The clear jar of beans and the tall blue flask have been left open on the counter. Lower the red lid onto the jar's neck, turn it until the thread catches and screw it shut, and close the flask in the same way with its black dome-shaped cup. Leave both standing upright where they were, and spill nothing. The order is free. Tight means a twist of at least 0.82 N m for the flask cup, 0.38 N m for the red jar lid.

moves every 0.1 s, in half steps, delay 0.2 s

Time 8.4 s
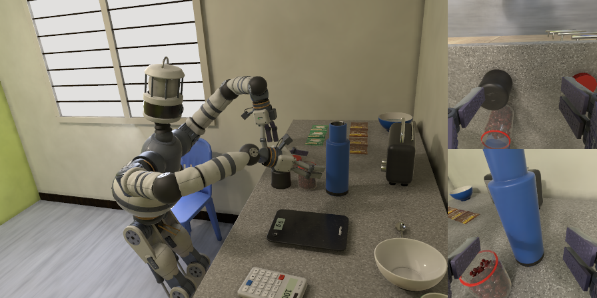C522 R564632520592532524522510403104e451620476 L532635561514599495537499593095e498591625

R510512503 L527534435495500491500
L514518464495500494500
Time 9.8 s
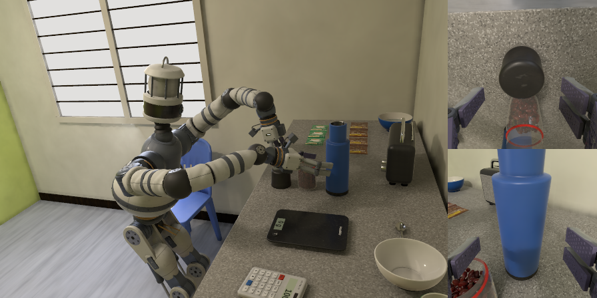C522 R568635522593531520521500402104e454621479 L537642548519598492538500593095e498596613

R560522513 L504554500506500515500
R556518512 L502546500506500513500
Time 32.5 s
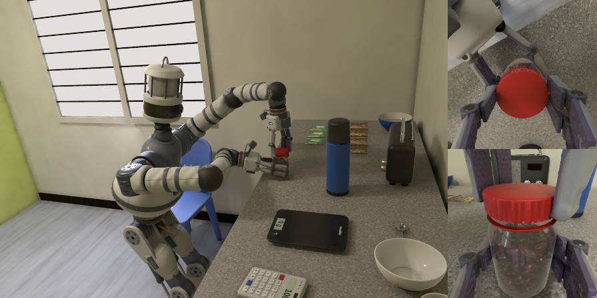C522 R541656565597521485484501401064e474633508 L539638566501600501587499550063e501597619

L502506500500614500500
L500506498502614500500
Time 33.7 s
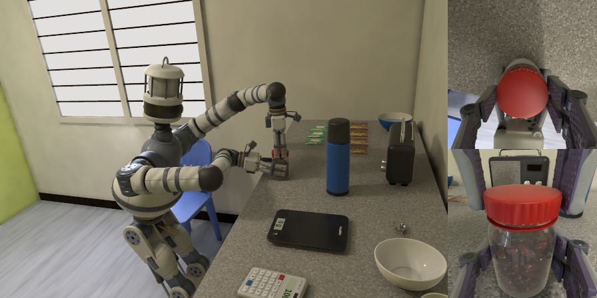C522 R541656565596521484483500401064e475633509 L539639566501600499478500402063e504601620

hold
hold
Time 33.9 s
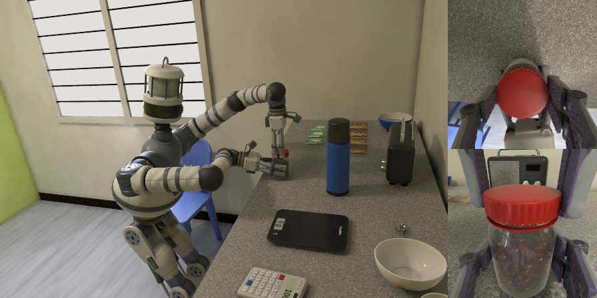C522 R541656565596521483483500401064e475633509 L539639566501600499471500404063e504601620

L500504500500506500520
hold
hold
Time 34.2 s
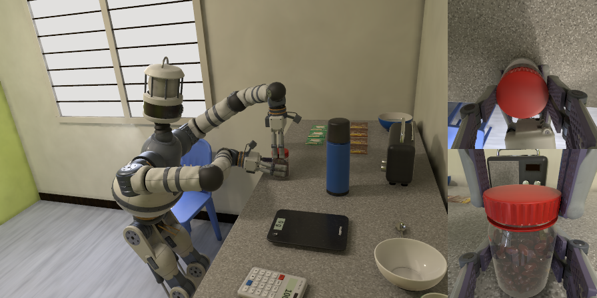C522 R541656565596521483483500402064e475633509 L539639566501600499470500404063e504601620

L500504500502504500500
hold
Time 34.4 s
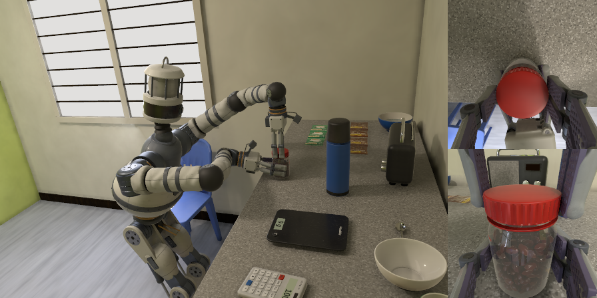C522 R541656565596521483483500402064e475633509 L539639566501600499470499405063e504601620

hold
L500498502
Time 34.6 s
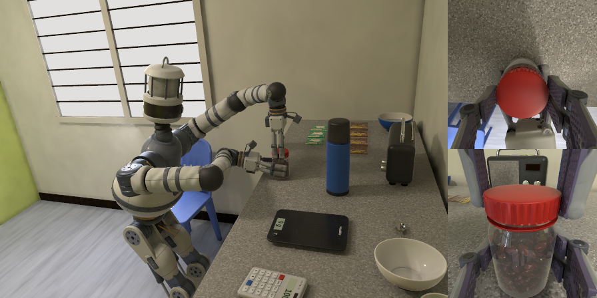C522 R541656566596521484484500401064e474633508 L539639566501600500469500405078e504601620

L499478506498502496500
L495454513495500493500
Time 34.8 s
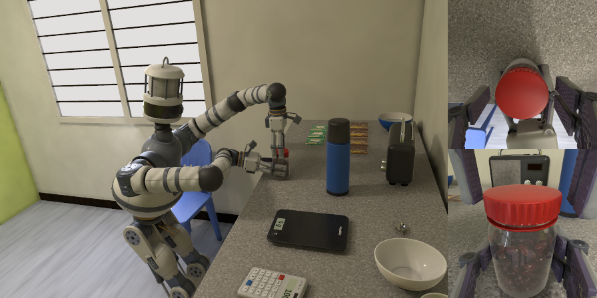C522 R541656566597521485484500401064e474633508 L539639566501600500469500405083e504601620

L491438527490500487500
R502500500 L489432544486500479500
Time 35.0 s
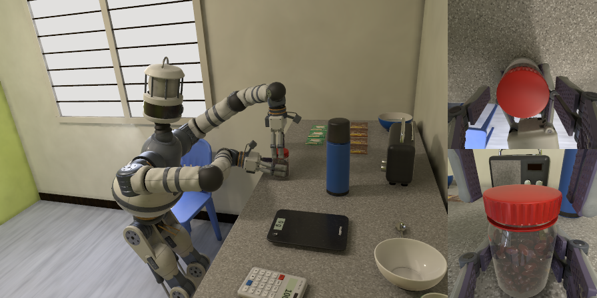C522 R541656566597521485484500401064e474633508 L539636566503600499468500405083e503599622

R504492496 L486432558481500472500
R509484489500498498500 L483438564478500468500
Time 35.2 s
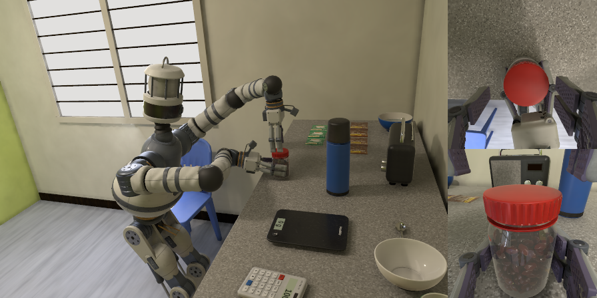C522 R541656566597521485485500401064e474633508 L538630570508600495468498405083e501595630

R523482471500492498500 L483446560479500470500
R537488454500488500500 L486456552481500476500
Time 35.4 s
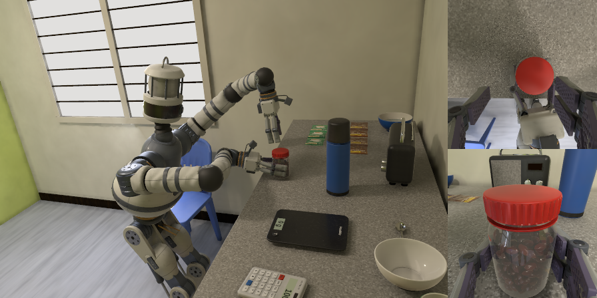C522 R541655565597521485485500401064e474632507 L537623576519597488468494405083e498592643

R549494436500486500500 L491476529490500487500
R552496430500484500500 L497492510
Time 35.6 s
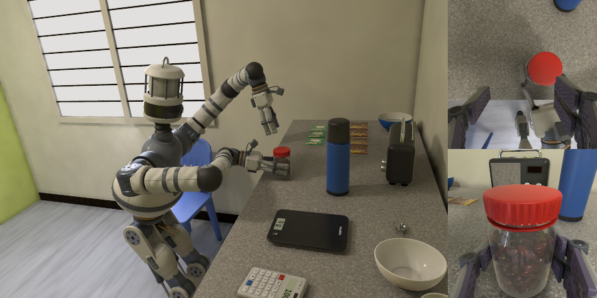C522 R544653562597521488488500401064e472632502 L535617582530593480467490406083e495592653

R554498425498482498500
R552498426498482498500 L502500500500500502500
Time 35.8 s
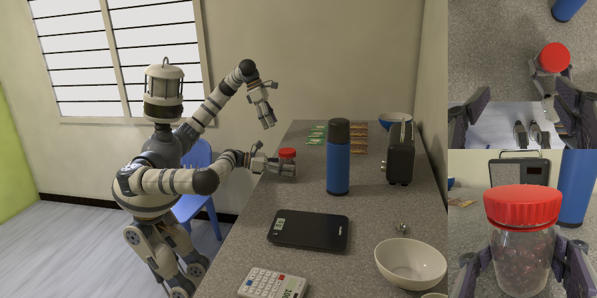C522 R549653555598521493493500400064e469632495 L534615584534591477466489406083e495592655

R543502439500484500500 L500502500
R533508452500488500500
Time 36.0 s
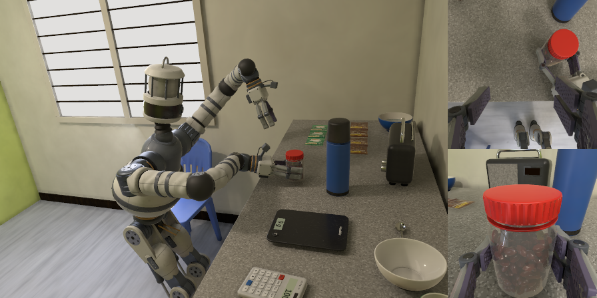C522 R555653547598520499499499400064e465632488 L534615584533592478467489406083e495592655

R519514472
R509516487
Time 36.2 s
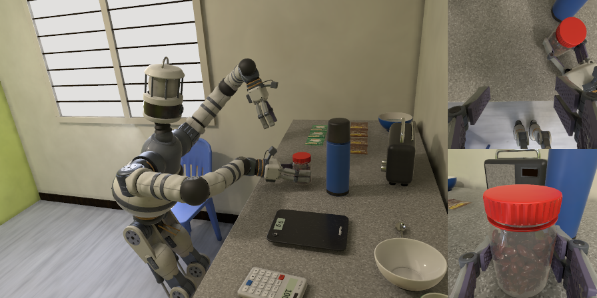C522 R559653542598521504504499400064e462632485 L534615584533592477466489406083e495592655

R502510498
hold
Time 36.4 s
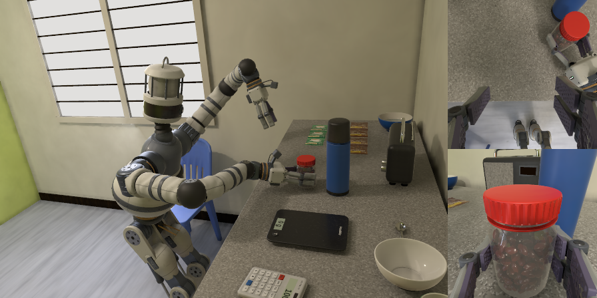C522 R561655539598520506506499400064e462634484 L534615584533592477467489406083e495592655

hold
hold
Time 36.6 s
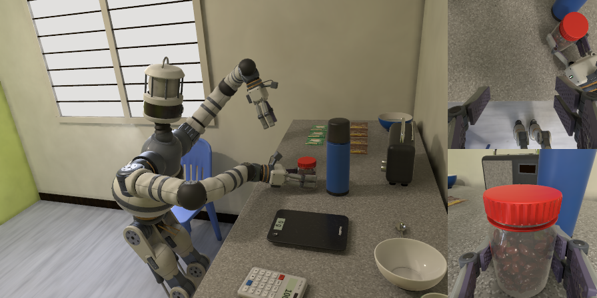C522 R561656539598520506506499400064e462634484 L534615584533592477467489406083e495592655

hold
R500502502
hold
hold
R500502502500500500531
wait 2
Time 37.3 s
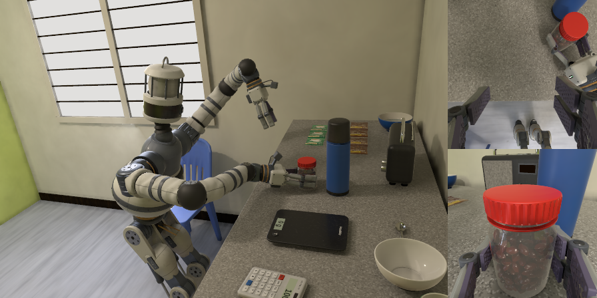C522 R561656539598520506506499400064e462634484 L534615584533592477467489406083e495592655

R500502500
hold
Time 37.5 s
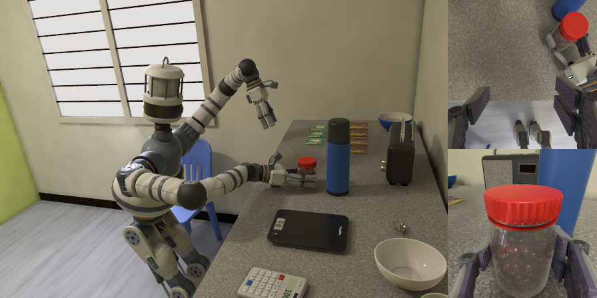C522 R561656539598520506506499400081e462634484 L534615584533592477467489406083e495592655

hold
R496500500
